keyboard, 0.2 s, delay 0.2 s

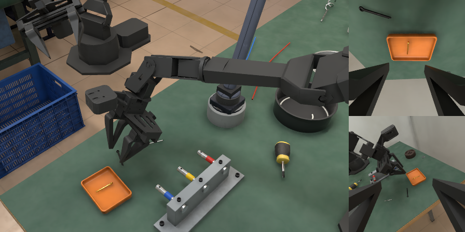R -246 434 675, 40 41 -82, -91 26 -32, 66. L -120 567 489, -42 85 -31, 58 -1 -81, 45. Camera 664, 0 69 72, 100 0 0

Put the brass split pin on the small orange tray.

esc
